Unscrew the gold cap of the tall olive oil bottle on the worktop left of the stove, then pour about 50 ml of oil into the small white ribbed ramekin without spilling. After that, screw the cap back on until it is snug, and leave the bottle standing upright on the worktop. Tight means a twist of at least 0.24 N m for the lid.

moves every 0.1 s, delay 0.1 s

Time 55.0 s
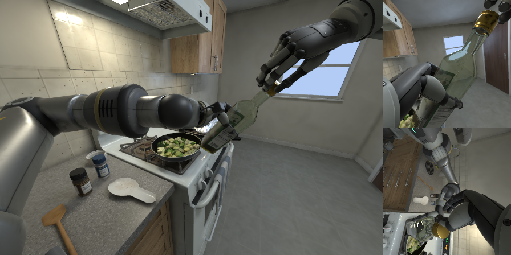C522 R539506320470578554408492461025t522524603i519560605m505563605r491535547l481535543e601499242 L530536342572568514471548417060t516497606i516419606m502430607r489426602l477427592e413524319 E528522

Rt486472500i501511501m500509500r500498505l500499503 Lt490466496i503513502m502511498l500496499
Rt485475498m500504500l501499505 Lt489466496r500497500l500496499
Rt486481497
Rt487486497r501500502l500500502
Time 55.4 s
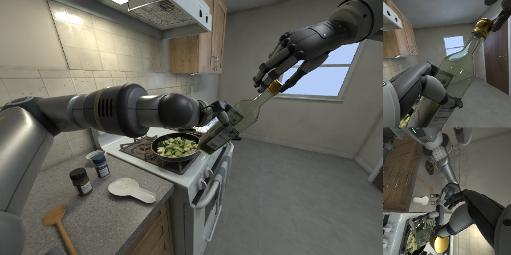C522 R539507320470578554408492461055t515503604i520570606m505571605r491533552l482533548e601500242 L530535342573567514472548417060t517496606i516418606m502429607r489425603l477423591e413524319 E528522

Rt487490497l500500501 Lt487467496i504514503r500505500l500501500
R502497500t488492497r500500502l500500501
R503495498t488493497r500501502l501499502 Lr500504500l500499500
R504490495t488494497 Lt486467496m503511498r500496500
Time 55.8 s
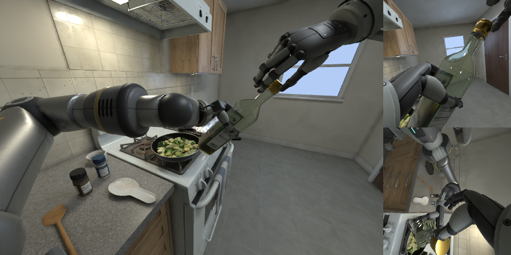C522 R540506320469578554408491461056t513503604i520570606m505571605r492533554l482533549e602499241 L530535342573567514472548417063t517496606i516412605m502430607r489429603l477424591e413524319 E528522

R507483491t489495497
R508478487t490497497 L495499499504502500500
R509477484t501505501 L483495508504497497500t491467496i502517503r500502500
R507479484t508508503 L469491515504492493500t500467497m500514497r500505500l499502501
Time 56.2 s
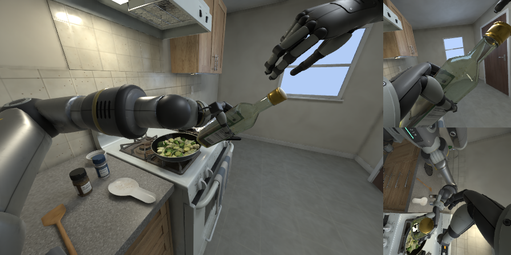C522 R543498315470578555408492461059t503500602i520570606m505571605r492534555l482532550e602497238 L527535343574565516474551418062t503497605i521416606m504428607r489425603l477422591e409526317 E528522

R506482487t509508503 L456487522505488489500t502467498
R505486490 L447485525505485488500t506466498i498514502r500496500
R503491493t503503500 L444487526503484487500t507465498i497514502l499503501
R502495496 L444488524501483487500t508465499m500511498r500497499l499501500
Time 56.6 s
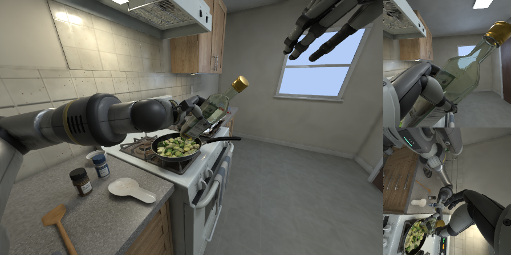C522 R545492311470578555408492460051t512507605i520570606m505571605r492534555l482532550e602495235 L507529354579550535500557418062t505499605i521418606m504430607r489424603l476424591e395535307 E528522

L443489523500482487500t507465499i497514502r501505500l499499500
L442490521500482487500t507465498m500509498l501498499
L441492519499482487500i498514502r500503500
L441493517499481488500t506464498r500497500
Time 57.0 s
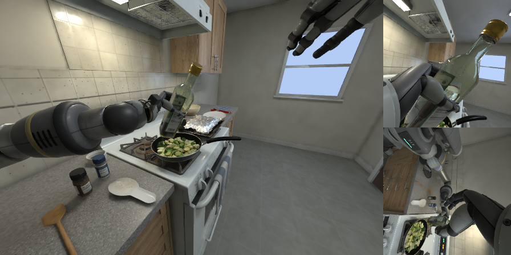C522 R545492311470578555409492460050t512508604i520570606m505571605r492534555l482532550e602495235 L482525363576535555533553422063t509499605i518417606m503431607r490429603l476423591e384540294 E528522

L441496514498480488500
L440498512498480488500e486510475
Re499497497 L440500508498480489500t506464498i499514502r500502500e487512475
R500499499 L439501505497480490500r500505500e490511475
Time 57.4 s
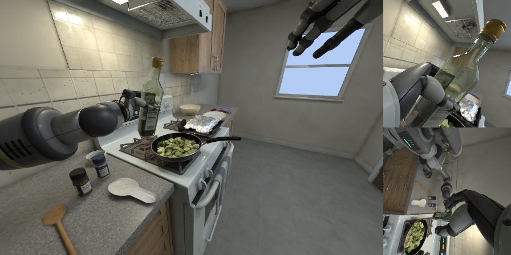C522 R545492311470578554408492461050t512508604i520570606m505571605r492534555l482532550e602495235 L456524369562525575563542435063t510499605i518417606m503431607r490425603l477423591e378545282 E528522

L439503501497479490500e490510475
L439507499497479491500t506464498i499514502r500497500e492511476
L441509498496480492500
L441510495496480492500
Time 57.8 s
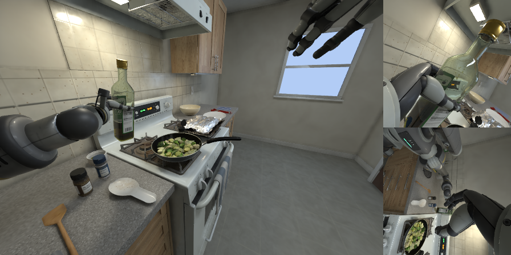C522 R545492311470578555408492460050t512508604i520570606m505571605r492534555l482532550e602495234 L429527370540521589585529455063t511499606i517417606m503431607r490426603l477423591e374549271 E528522

L440511490496480492500t507464498r500502500
L441512488496480493500r500505500
L443514488495480494500e497510479
L444515487495480494500r500497500
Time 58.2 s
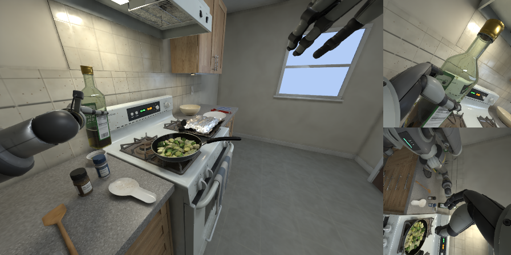C522 R545492311470578555408492460050t512508604i520570606m505571605r492534555l482532550e602495235 L403533365515524596597517481063t512499606i517417606m503431607r490429603l477423591e373553261 E528522

L443516485495480494500
L443516483495481495500
L444517482495481496500r500503500
L447521483495482496500
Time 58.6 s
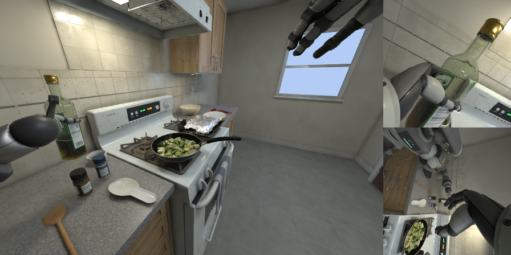C522 R545492311470578555408492460050t512508604i520570606m505571605r492534555l482532550e602495235 L378541358490530595599509508063t512499606i517417606m503431607r490425603l477423591e372555253 E528522

L452529484495483496500r500505499e501507487
L461538487496486497500r500497499
L477549492498492498500
L491554496499497499500
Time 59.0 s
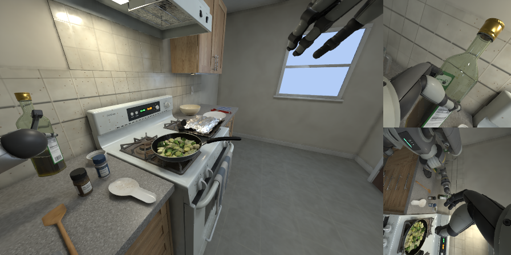C522 R545492311470578555408492460050t512508604i520570606m505571605r492534555l482532550e602495235 L361557353473536589596505527063t512499606i517417606m503431607r490426602l477423591e373558247 E528522

L498549498e502508495
L500537499t506465498r500501500e504515499
L500526499e504516498
L501517499e503511499
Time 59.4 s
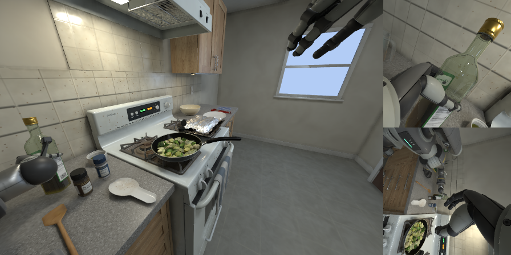C522 R545492311470578555408492460050t512508604i520570606m505571605r492534555l482532550e602495235 L360575353473536589596505527063t512499606i517417606m503431607r490425602l477423591e374563245 E528522

L501508500
Lr500499500
hold
hold
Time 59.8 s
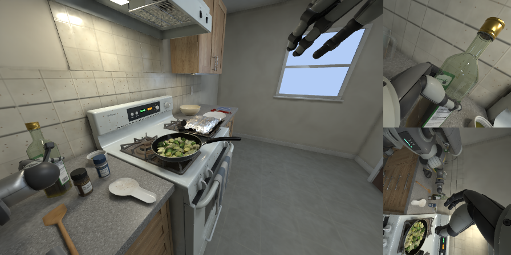C522 R546492311470578555408492460050t512508604i520570606m505571605r492534555l482532550e602495235 L360577353473536589596505527063t513499606i518417606m503431607r490425602l477423591e374565245 E528522

hold
hold
L500503500i499515502r500501500
L500505500
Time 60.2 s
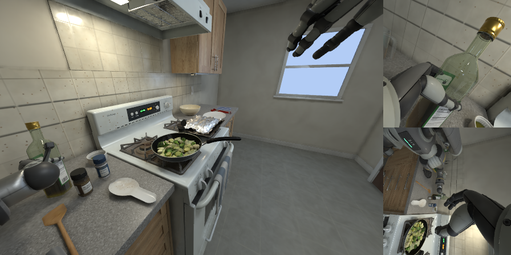C522 R546492311470578555408492460050t512508604i520570606m505571605r492534555l482532550e602495235 L360577353473536589596506527063t513499606i518417606m504431607r490425602l477423591e374565245 E528522

L500507500
L500500500500500500500
L499499501r500499500
hold
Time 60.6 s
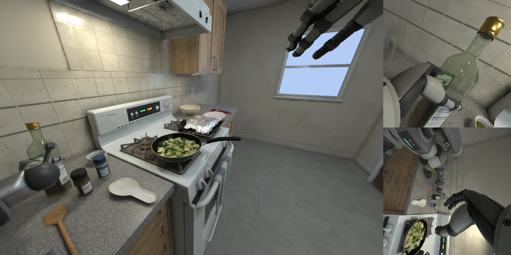C522 R546492311470578555408492460050t512508604i520570606m505571605r492534555l482532550e602495235 L360577353473536589596506527063t513499606i518417606m503431607r490426602l477423591e374564245 E528522

L500500500
hold
Lt504465498r500501500
L500499500
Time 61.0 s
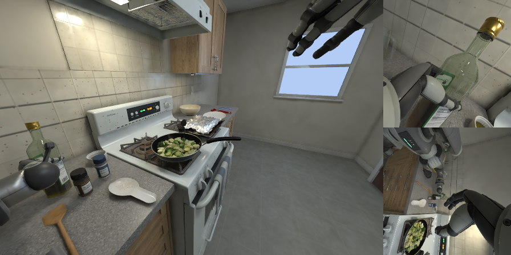C522 R545492311470578555408492460050t512508604i520570606m505571605r492534555l482532550e602495235 L360577353473536589596506527063t513499606i518417606m503431607r490425602l477423591e374564245 E528522

hold
hold
Lt504465498r500499500
hold
